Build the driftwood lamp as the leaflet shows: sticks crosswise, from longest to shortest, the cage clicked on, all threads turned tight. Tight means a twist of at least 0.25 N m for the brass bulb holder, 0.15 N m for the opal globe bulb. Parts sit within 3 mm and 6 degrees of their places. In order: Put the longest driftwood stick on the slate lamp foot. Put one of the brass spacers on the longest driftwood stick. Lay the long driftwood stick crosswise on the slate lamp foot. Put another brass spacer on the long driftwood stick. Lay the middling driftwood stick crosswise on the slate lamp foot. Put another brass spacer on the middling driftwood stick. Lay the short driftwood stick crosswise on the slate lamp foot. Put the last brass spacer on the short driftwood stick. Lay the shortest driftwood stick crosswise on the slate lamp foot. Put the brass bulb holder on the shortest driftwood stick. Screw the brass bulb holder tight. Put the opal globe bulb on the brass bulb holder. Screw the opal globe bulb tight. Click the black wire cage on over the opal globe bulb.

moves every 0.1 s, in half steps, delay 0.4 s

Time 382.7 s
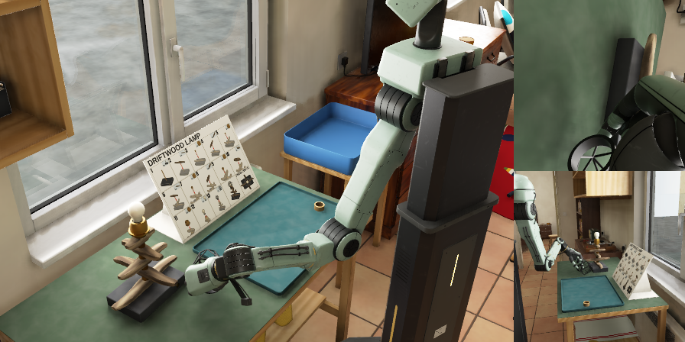C531 R465786559509570571403524489033t519519649i519588650m508553577r486551568e558755572

hold
hold
R501500502499500498500t501526495i504474494m500501499r500501500
Rt500509499i501491499m500500499
Rt500499500i500501500m500499500r500499500
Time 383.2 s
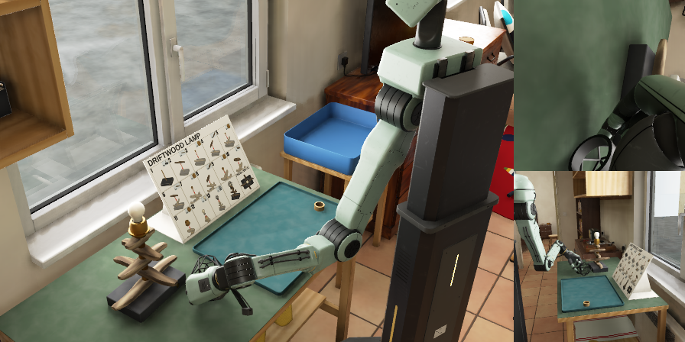C531 R466791556509570571403524489033t519519649i519588650m508553577r486551568e558755571

Rm500499501r500499500
hold
Rt500499500i500501500
R500500500t500498500i500502500
Rt500494500i500507500m500500504r500499503
Rt501493500i501510500m500500507r500499506
Rt501494500i501510500m500500507r500498508
Ri500505500m500500507r500499507
Rt500499500m500500506r500499506
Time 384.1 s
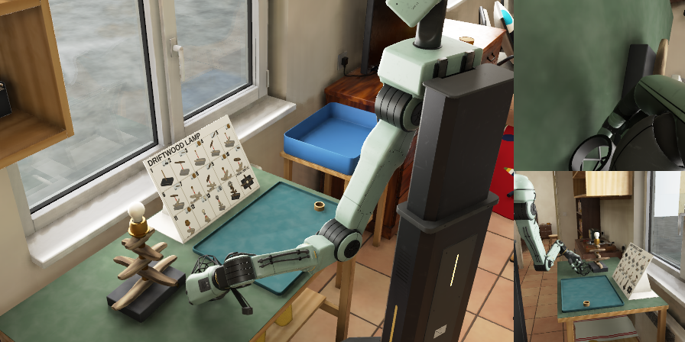C531 R466791556510570571404524489037t519516649i519592650m508553577r486550568e558755571

hold
R502492496495500503500r500500502
R502482492489500504500
R504470491481502506500m500500501
R503458494472502507500
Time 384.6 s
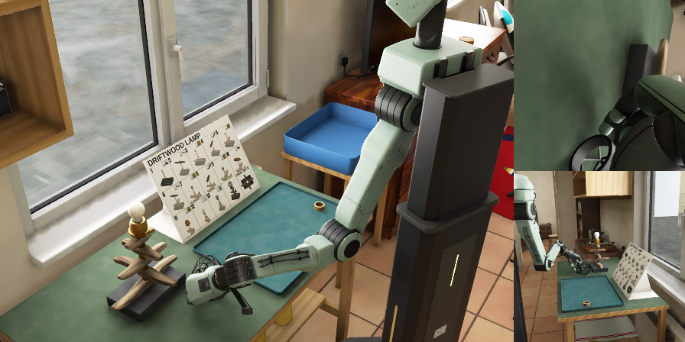C531 R466791556510570571404524489049t520509649i519602650m508552587r487548578e558755571

R501452502466502505500
R498450513464502505500
R497452523463502503500
R495454528462502498500
R495456532462502498500
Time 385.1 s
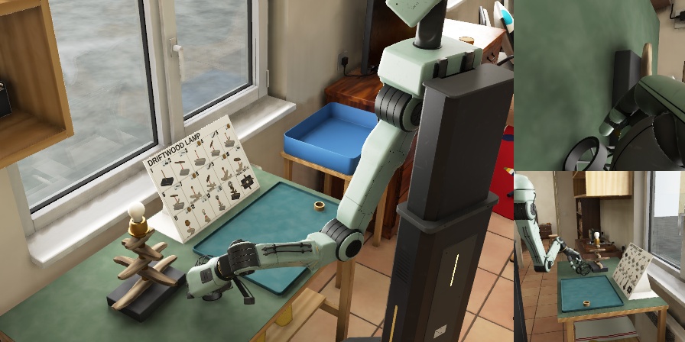C531 R467785554507580560403518487049t519509649i519602650m508553590r487548579e560756573

R495458535462502498500
R493462541462502498500
R491468549464502497500t500502500i500498500
R489478561464502497500t500501500i500499500
R486486572463500500500t501509500i501491500m500500498r500500499
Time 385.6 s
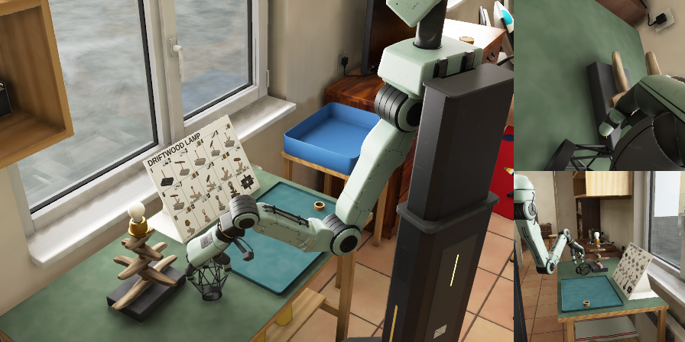C531 R466773558506596528402511483049t519509649i519602650m508553590r487548579e559757582

R487498583463500500500t500501500i500499500m499500500r500500501
R486510588463500500500t500503500i500497500r500500501
R488518576463500500500t500499500i500502500m500500501r500500501
R492524555464502497500
R496526541463502496500
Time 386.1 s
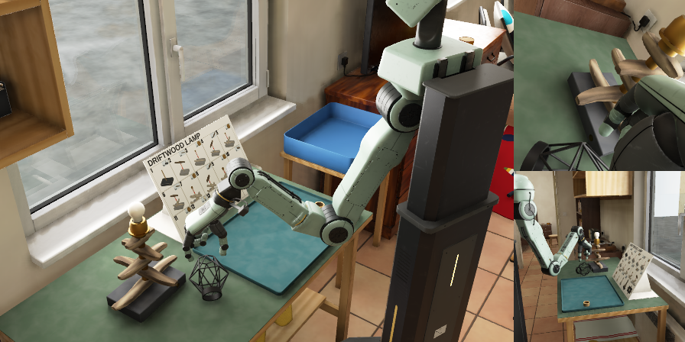C531 R463766572507599493402506480046t520511649i519600650m508553589r487548579e556758594

R498528533462500494500
R500528525464500493500
R501528522465502495500
R501530518465502495500
R502530515464500493500
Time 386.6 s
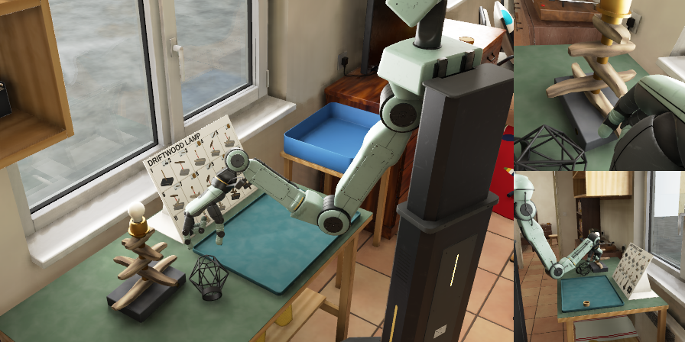C531 R460770588510590458402501479043t520513649i520598650m508553590r487548580e559758606

R501528513464500493500
R501528511468500493500
R504522507476500495500
R502514503485502497500
R501506502
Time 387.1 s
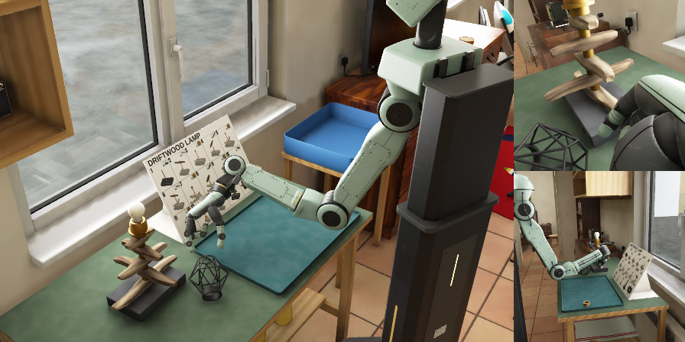C531 R461777592514572432402500479043t520513649i520598650m508553590r487548580e559758612

hold
R500500500500500500500
hold
hold
R501500497497500499500
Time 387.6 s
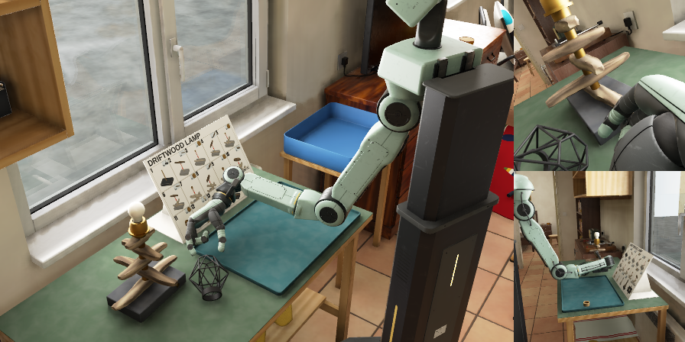C531 R461781594517553417402500479043t520513649i520598650m508553590r487548580e558757615

R499502494492500498500
R498504488485502497500
R497508483479502496500
R499508478476502495500
R500508475477502497500
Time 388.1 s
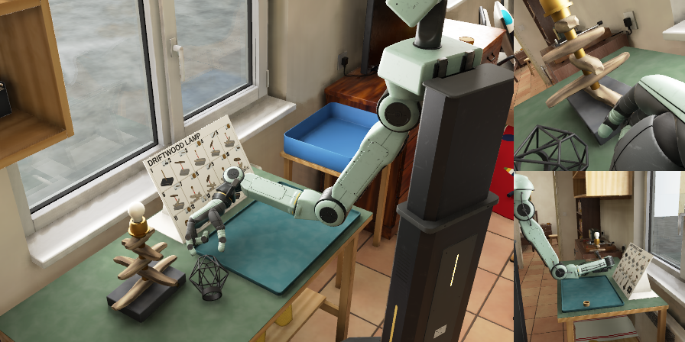C531 R461781594518553417402500479043t520513649i520598650m508553590r487548580e558757615

R502506476483502498500
R503504477490502499500
hold
R501500497499500498500
hold
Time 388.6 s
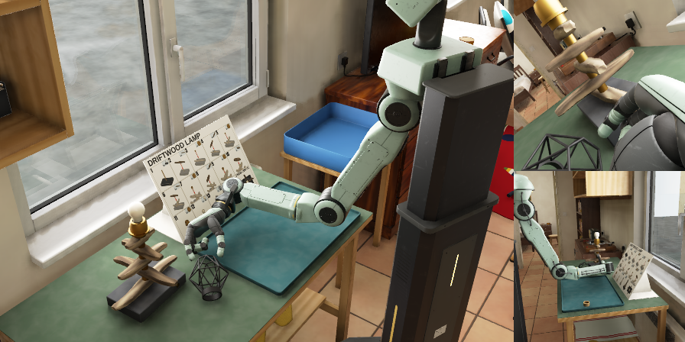C531 R461783588518535408402500481043t520513649i520598650m508553590r487548580e558757614

R500500500t500501500i500499500
Rt500505500i500495500
hold
Rt500505500i500495500
Rt500504500i500495500
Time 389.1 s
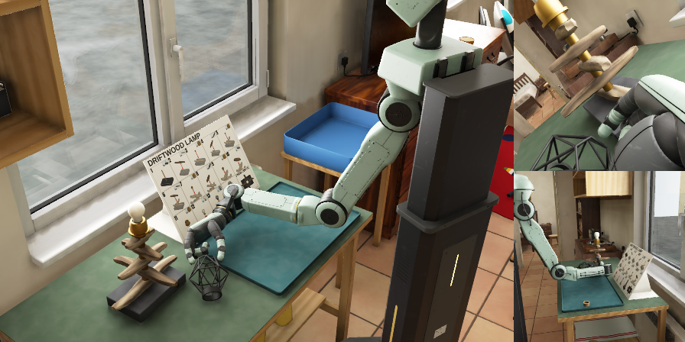C531 R461783585518531407402501481043t520513649i520598650m508553590r487548580e559758613

Rt500504500i500495500
Rt500504500i500495500
Rt500504500i500495500
Rt500504500i500495500
Rt500500499i500499500
Rt500505499i500495499m500500499r500500499
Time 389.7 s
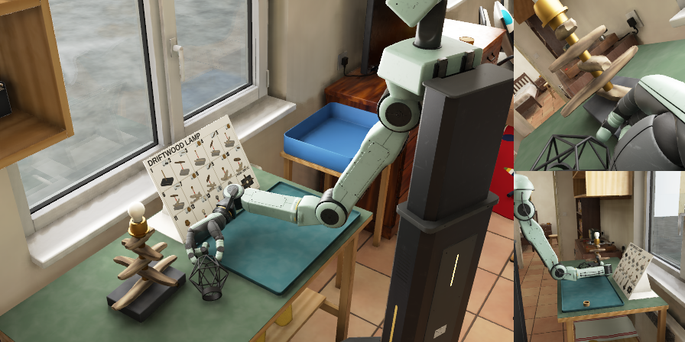C531 R461783585518531407402501481032t520520649i520590650m508553590r487548580e559758613

Rt500510498i501490498m500499496r500500496
Rt501513498i502487497
Rm500500496r500500496
Rt501513498i502487498m500500496r500500497
Ri501488498m500500496r500500497
Rm500500496r500500497
Rm500500496r500501497
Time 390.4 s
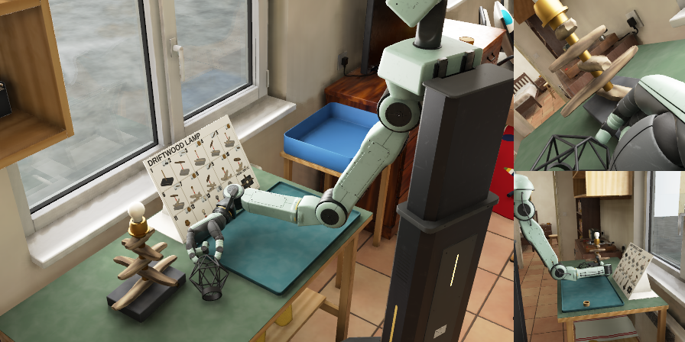C531 R461783585518531407402501481027t520524648i520586650m508552586r487548577e559758613

hold
Rm500500497r500501497
hold
Rm500501498r500501497
R502494495505500502500
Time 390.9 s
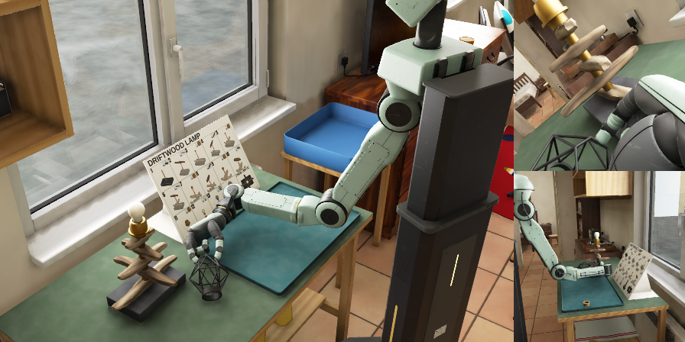C531 R461783585518531407402501481027t520524648i520586650m508552580r487549572e559758613

R501486490511500503500
R504478486519500505500m500501499r500502499
R504472482525500504500
R504470475530500504500
R505470472531500506500
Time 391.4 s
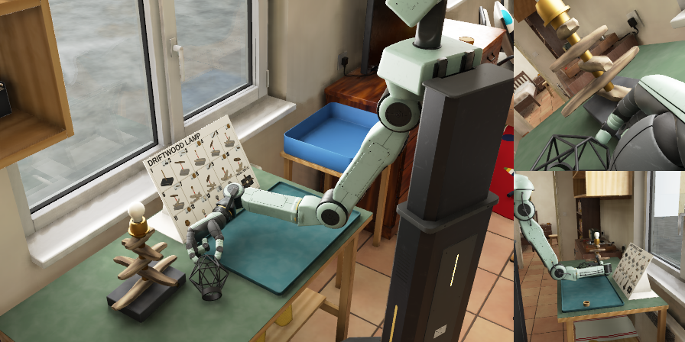C531 R461782585518533407402500481027t520524648i519586650m508553577r487550568e559758613

R506470469532500507500
R506472467532498507500
R506474467531498506500
R507478464532500505500
R506480462533500506500
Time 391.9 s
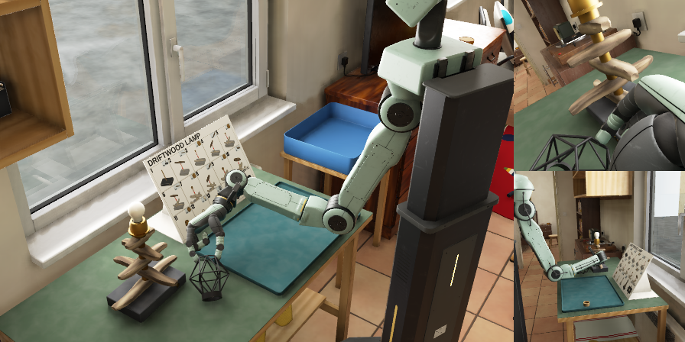C531 R462776580516555418402501482028t520524648i519586650m508554576r486552567e563760609

R508482461533500506500
R508486461531500506500
R507488459531500506500
R507490459533498506500
R509494458533498506500
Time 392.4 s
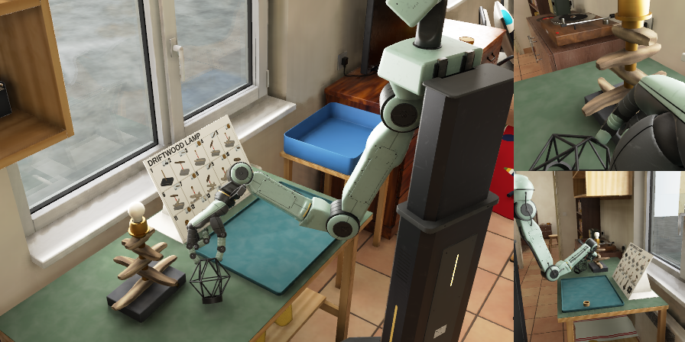C531 R464770571512579439402500482028t520524648i519586650m508554576r486552567e565761603

R508496457531500506500
R508500457531500506500
R505502460531500506500
R505504465528500505500
R505506472523500503500
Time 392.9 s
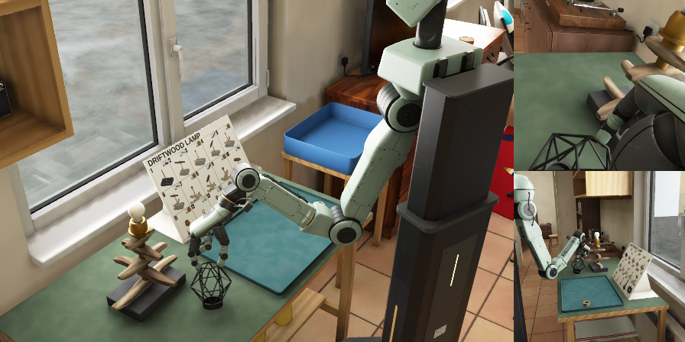C531 R466768560506595470402500481028t520524648i519586650m508554576r486552567e564761596

R504506479517498502500
R503506489510498501500
hold
hold
hold
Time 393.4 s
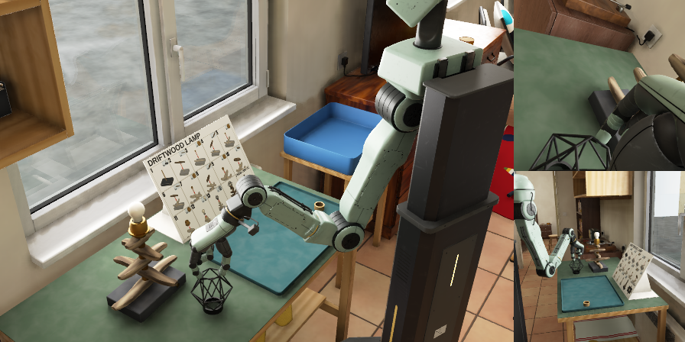C531 R467768552501600494402500482028t520524648i520586650m508554576r486552567e563760588

R498490501
R497474502
R483450507500498500500
R467430514500496500500
R448426522500492500500
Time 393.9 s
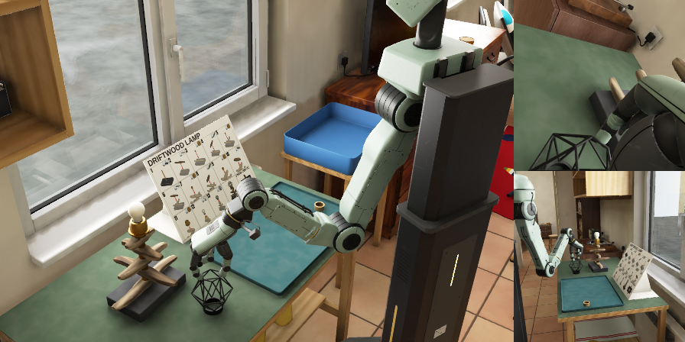C531 R468768551501600498402500481028t520524648i519586650m508554576r486552567e563760586

R433434531500490500500
R426438535500490500500
R427438534500490500500
R432440529498492501500
R440446527498492501500
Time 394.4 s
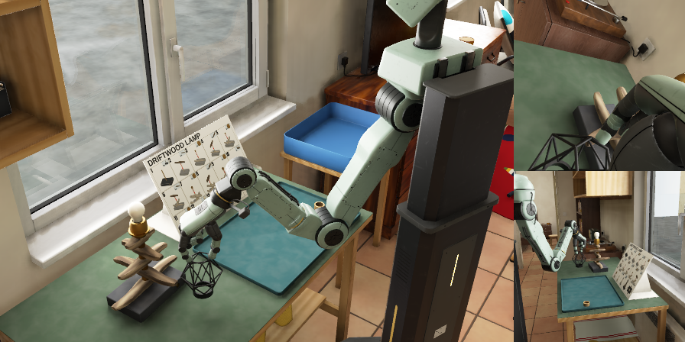C531 R459753555501600498403500477028t520524648i520586650m508554576r486552567e550754585

R455462521t500509499i501492499
R473478513501496502500i501495499
R489490504t499494502i499506502m500499514r500496513
R498496501t499496502i499504502
Rt499499502i499503502r500498510
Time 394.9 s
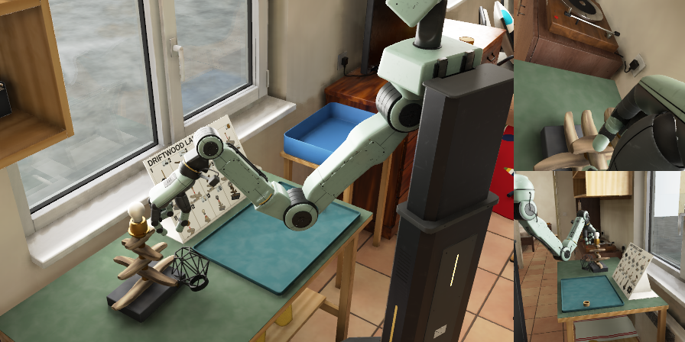C531 R440737563502600497405501469010t521536646i521575648m508554576r486552567e529740588

R500500500500500500500t500504501i500498501
Rt500506500i500497500
Rt500506500i500496500
Rt500505500i501495500
Rt500504500
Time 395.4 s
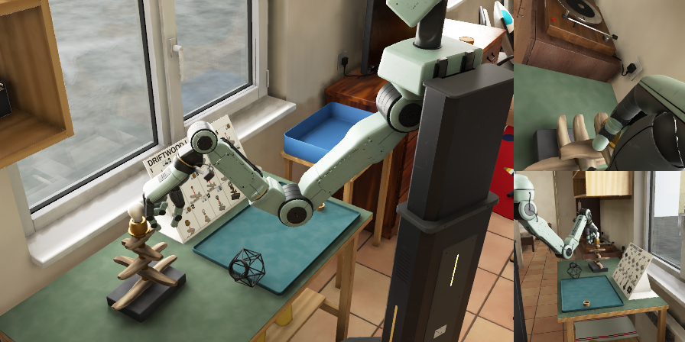C531 R438735564501600498405500467012t519534648i521577650m508553589r487548579e525737588

Rt500505500i501495500
Rt500505500i500495500
Rt500505500i500495500
Rt500505500i500495500
Rt500504500i501495500
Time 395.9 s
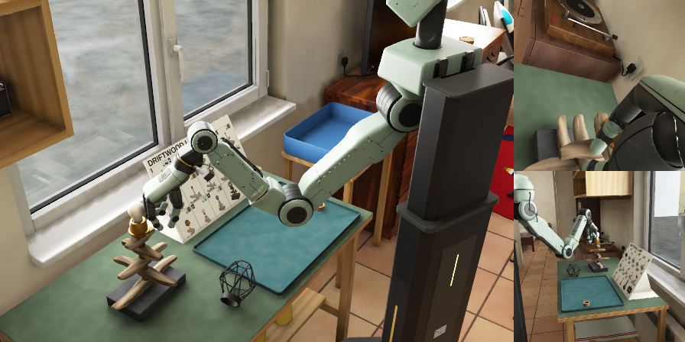C531 R438735564501600498405500467000t520542649i522571650m508552589r487549580e526737588

Rt500504499i501496499
Rt501510497i502490497m500500497r500500497
Rm500500496r500500496 B493500500
Rt500505499i500495499 B481500500
Rm500500496r500500497 B469500500
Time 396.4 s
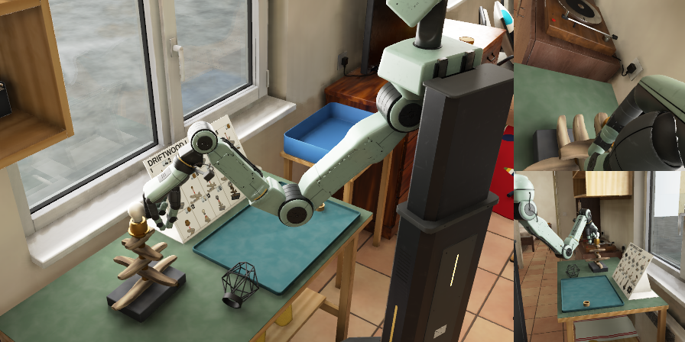C531 R438735564501600498405500467000t520548649i522565651m508552589r487549580e526737588

Rm500500496r500501497 B459500499
Rt500503499i501497499m500500498r500501498 B452500499
Rm500500501r500500501 B448500499
Rm500500503 B447500499
Rt500504498i500496499r500500502 B450500500
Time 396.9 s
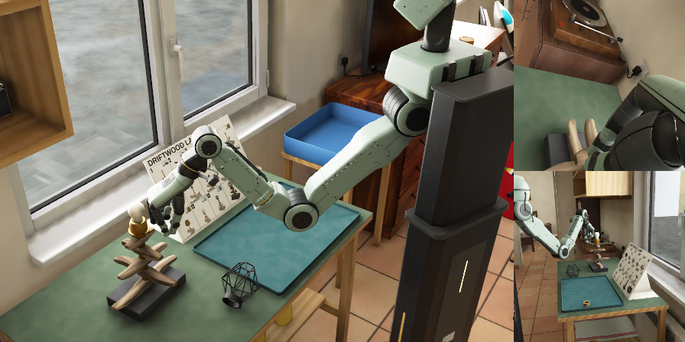C531 R442735556501600497406500467000t519549649i522564651m508553584r487549575e529737582

Rm500500501 B456500500
B465500500
Ri501496499m500500499r500500499 B476500500
Ri501496499m500500498r500500498 B489500500
Rm500500498
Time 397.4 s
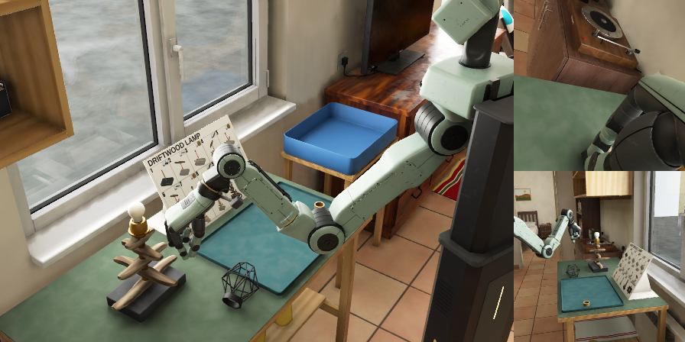C531 R458735532501600498405500467000t519549649i522564651m508553585r487549575e544737558

hold
Rm500500499r500500499
hold
Ri501497499
hold
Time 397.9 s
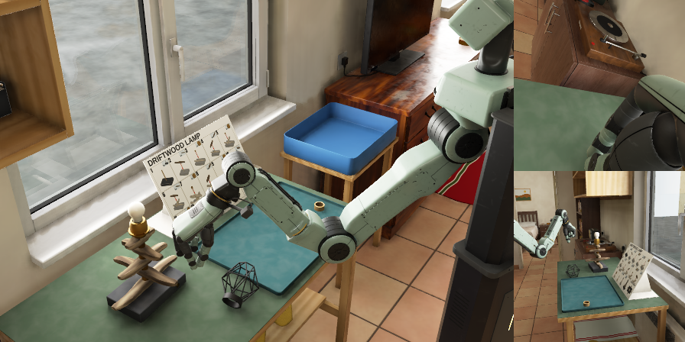C531 R462735525501600498405500468000t519548649i523563651m508553584r487549574e550737549

Rt500504498i500499499
Rt501503499m500500501r500500502
Rt500503499i500501500m500500503r500500503
Rm500500504r500500503
Ri500502501r500499503
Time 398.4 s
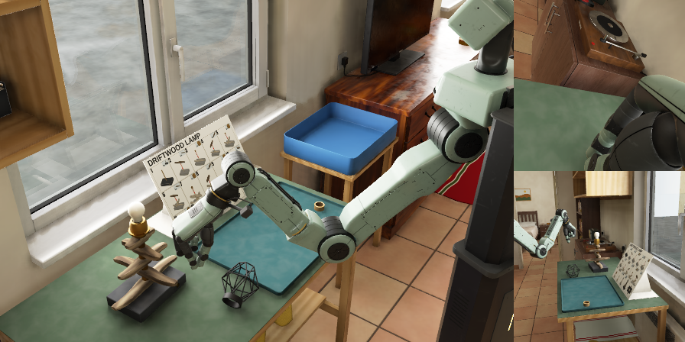C531 R462735525501600498405500468000t519547649i523562650m508553583r487549573e550737549

Rm500500502
hold
Rt500505498i500499499m500500499r500500499
Rm500500498r500501498
Rm500500497r500501497
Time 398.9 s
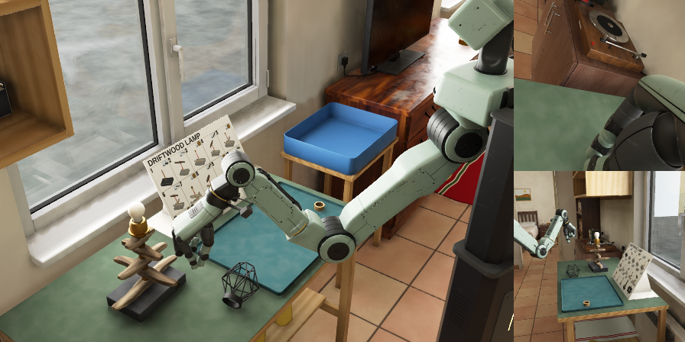C531 R462735525501600498405500468000t519546649i523562650m508553587r487549577e550737549

R504502507497502499500t501501499i500504501m500500499r500500499
R509508516495504498500t500486501i498522504m500500502r500500501
R517518534486510496500t500470500i497535502m500500504r500499504
R527528556478516494500t500467500i497536500m500500504r500500504
R534536573474520494500i498521497
R540540578471520493500t500491499i499510497
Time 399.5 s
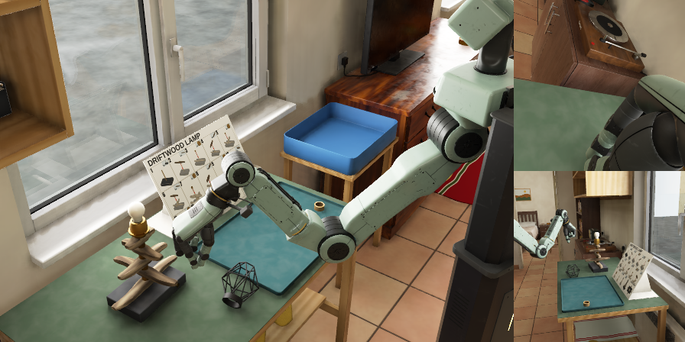C531 R462735525501600498405500468000t519546648i523561650m508553585r487549575e550737550

R542542577469520494500
R540542578470522496500i500501499
R540544578470522496500
R542544578469522497500i500499500
R542544578469522499500
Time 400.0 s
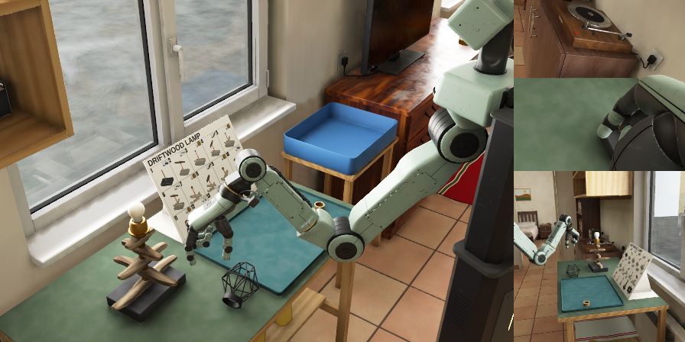C531 R470743540504597477402500483044t519512648i520599651m508552589r487549579e560746561

R542542578470522501500t501501500
R543544577470522503500
R545546576470522503500
R544548574471520505500
R542554570470520508500
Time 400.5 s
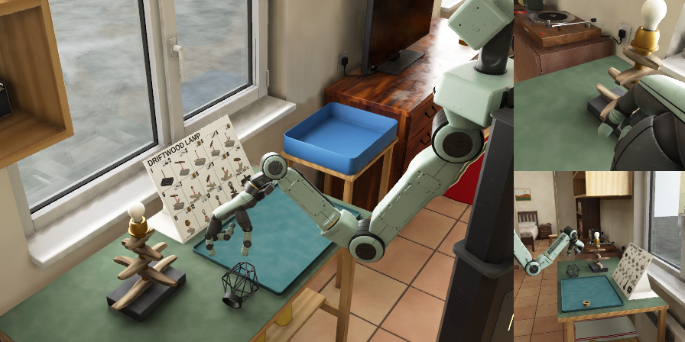C531 R480754559499587451400500502045t519512648i520600650m508552589r487549579e580757572

R542562561470520508500
R542570550472518507500
R535564533476514507500
R522550515484508504500
R512530505492504502500
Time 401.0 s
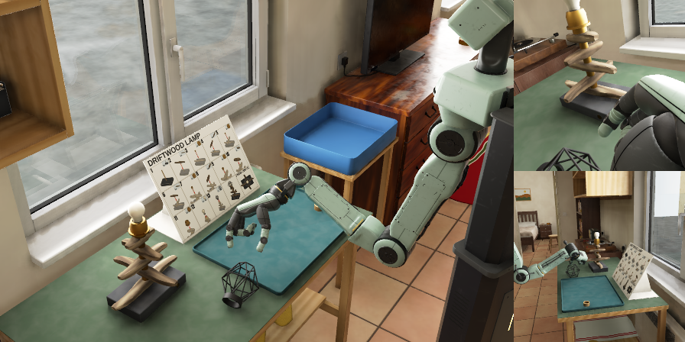C531 R492767581482567428403499524044t520513648i520599650m508552589r487549579e599763573

R504512500
R502504499500500500500
R500500500
hold
R496500498498500501500
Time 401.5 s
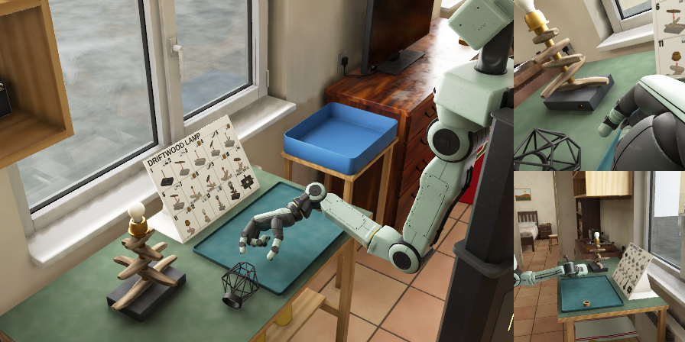C531 R499780589471551419406500534044t520513648i520599650m508552589r487549579e609765569

R496502493494500501500
R491506484487502505500
R483508475477504508500
R480510470472504511500
R480510470474506510500
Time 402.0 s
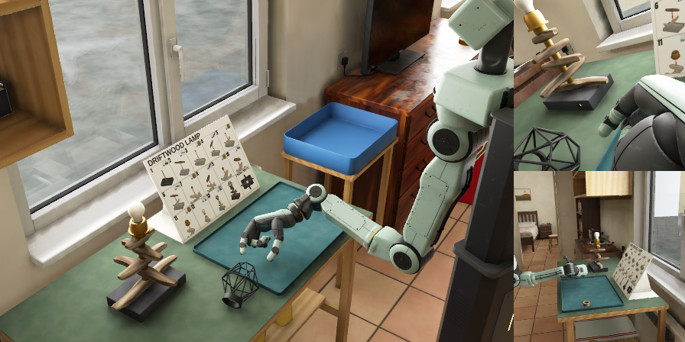C531 R499781588470549418406500535044t520513648i520599650m508552589r487549579e609765569

R484508472480504509500
R488506475487502505500
R492504482492502502500
hold
hold
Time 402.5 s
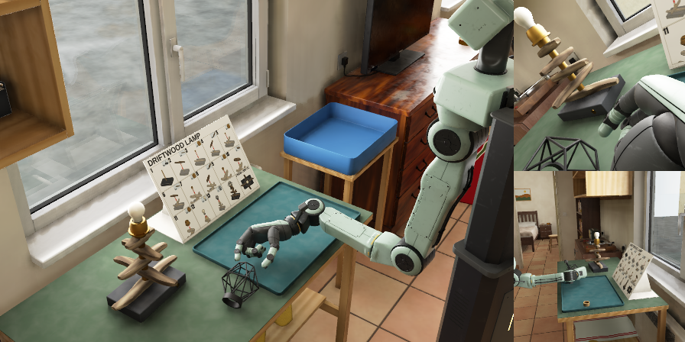C531 R495782581464530411407500537044t520513648i520599650m508552589r487549579e610765567

hold
Rt500504500i500496500
Rt500506500i500495500
Ri500495500
Rt500505500i500495500
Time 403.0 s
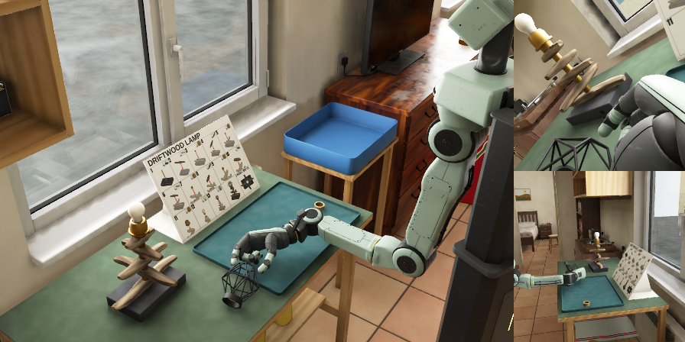C531 R493783577463523410408500538044t520513648i520599650m508552589r487549579e610765566

Ri500495500
Rt500503500i500495500
Rt500503501i500495500
Ri500496500
Rt500503500i500499500
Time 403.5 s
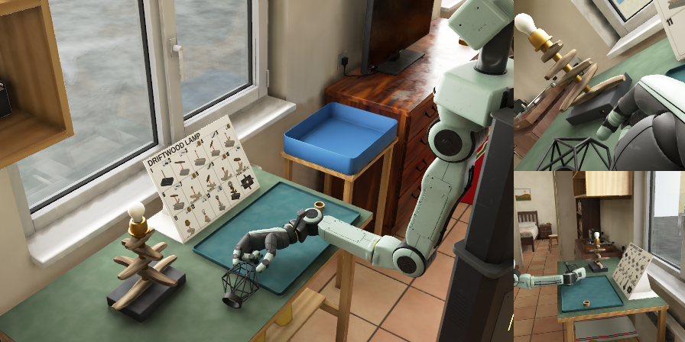C531 R493783577463523410408500538034t520519648i520593650m508552589r487549579e610765566

Rt500501500
Rt500505499i500495499m500500499r500500499
Rt501509498i501490498m500500496r500500496
Rt501512498i502487498
Rm500500496r500500496
Rt500512498i501488498m500500496r500500497
Rm500500496r500500497
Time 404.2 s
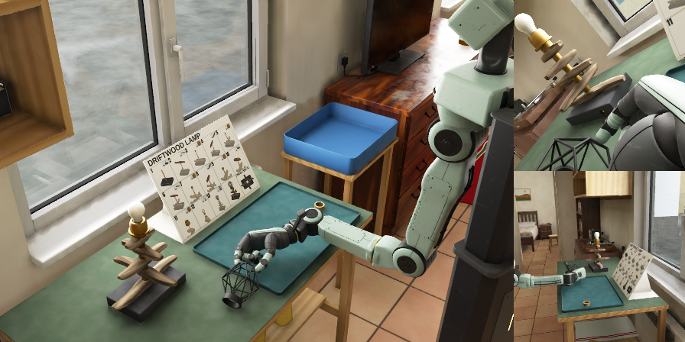C531 R493783577463523410408500538028t520523649i520588650m508553589r487549579e610765566

Rm500500496r500501497
Rt501512498m500500496r500501497
hold
Rm500500497r500501497
hold
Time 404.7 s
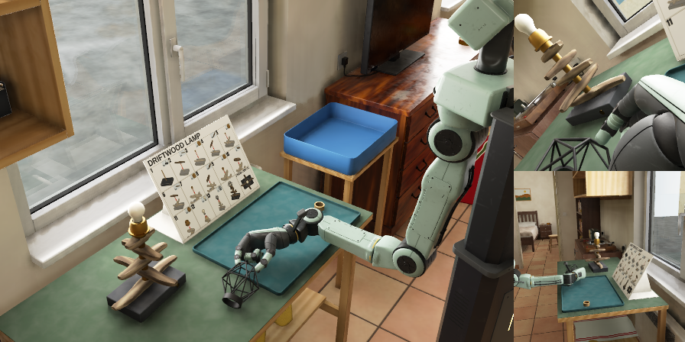C531 R493783577463523410408500538026t520524648i520586650m508553582r487549573e610765566

Rm500501498r500501497
hold
Rt500506499i501494499r500501500
Rt499500500i500499500m500499501r500500501
Rt500499500i500501500
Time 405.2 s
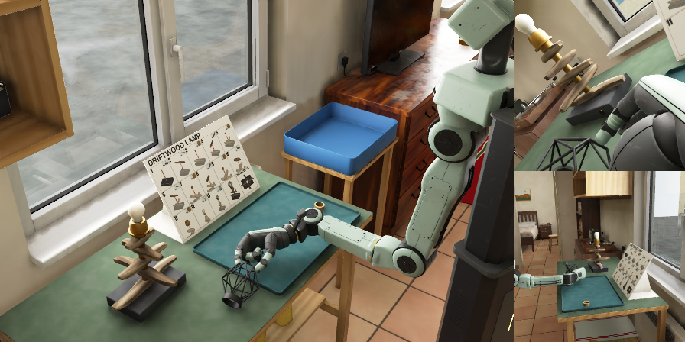C531 R493783577463523410408500538026t520524648i520586650m508553577r487551569e610765566

Rr500499501
Rt500499500i500501500
Rt500499500i500501500
Rt500497500i500503500
Ri500503500
Rm500500502r500500502
Rm500500507r500499506
R499500498i500501500m500500507r500499507
R498500497m500500507r500499506
R497502495500498500500i500501500m500500506r500499505
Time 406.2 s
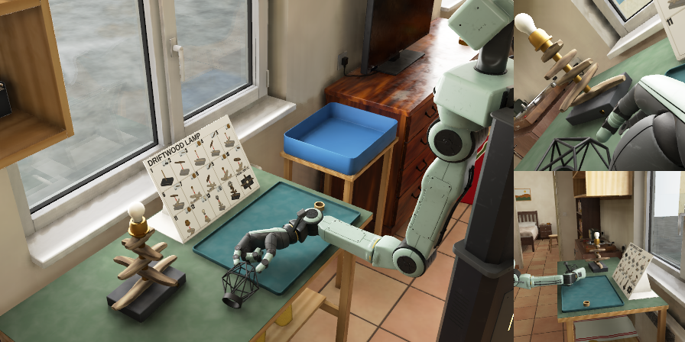C531 R493783577463523410408501538033t519520648i519591650m508553577r487550569e610765566

hold
hold
Rt500502500i500499500r500500501
Rt500505500i500495500
hold
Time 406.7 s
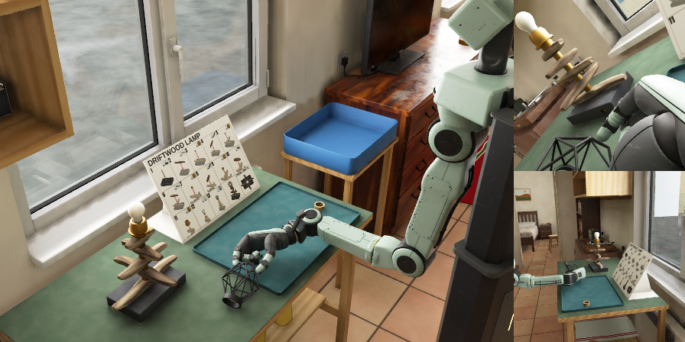C531 R492783577463523410407500538034t519519648i519592650m508552588r487549578e610765566

Rt500504500i500496500
Rt500499500i500501500
Rt501504500i501496500r500500499
Rt500509499i501491499m500500497r500500497
Rt501512498i502487498m500500496r500500496
hold
Rt501513498i502487498m500500496r500500497
Ri501487498m500500496r500500497
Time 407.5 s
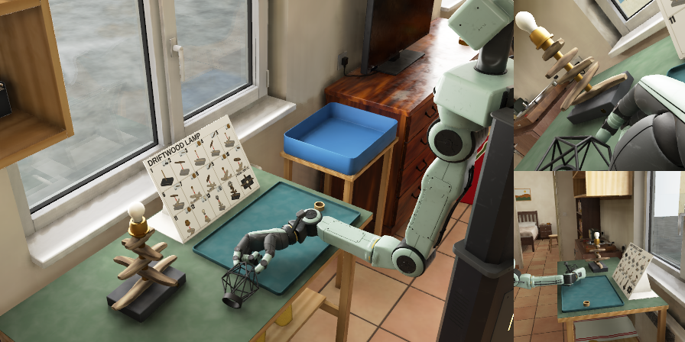C531 R492783577464523410407500538029t519522649i520589650m508552589r487549579e610765566

Rm500500496r500500497
Rm500500496r500501497
Rm500500496r500501497
hold
Rm500501497r500501497
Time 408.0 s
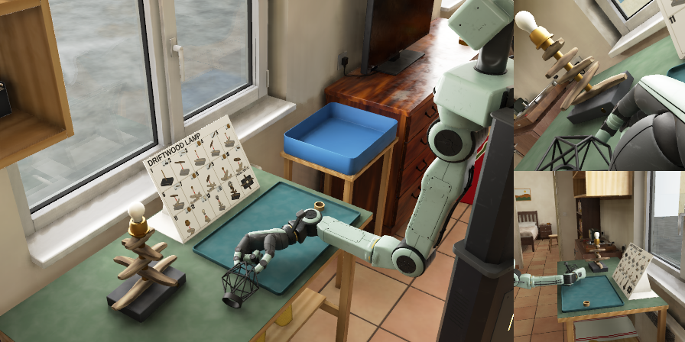C531 R492783577464523410407501537026t520524648i520586650m508552582r487549574e610765566

hold
R500498500
R498492497506500499500m500501499r500502499
R496484493513500495500
R495478487518500492500
